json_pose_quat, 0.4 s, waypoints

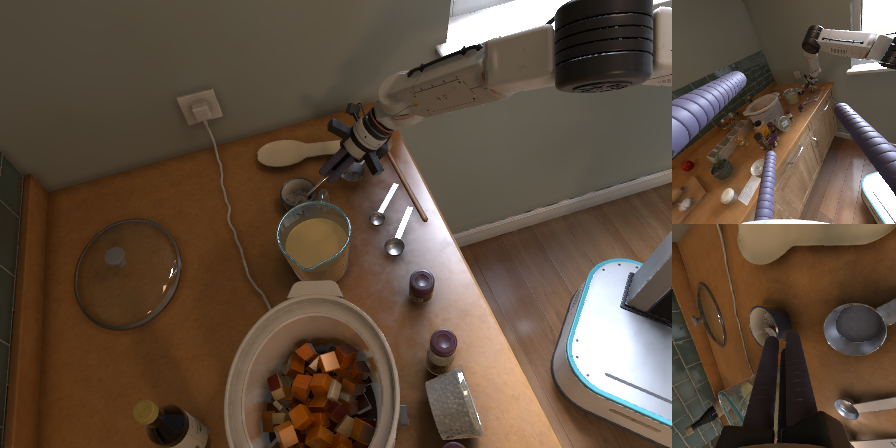R 337 -902 70, 38 -54 -75, -91 -9 -40, 12. L 584 105 504, -12 -99 -7, -98 13 -11, 116. Camera 911 -486 923, -45 -33 -83, -48 87 -9
{"right": {"position": [0.337, -0.902, 0.070], "rotation": [0.054, 0.651, -0.673, 0.347], "gripper": 0.012}, "left": {"position": [0.584, 0.105, 0.504], "rotation": [0.485, 0.452, -0.575, 0.479], "gripper": 0.116}}

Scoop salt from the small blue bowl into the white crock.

{"right": {"position": [0.334, -0.902, 0.068], "rotation": [-0.043, 0.566, -0.751, 0.337], "gripper": 0.000}}
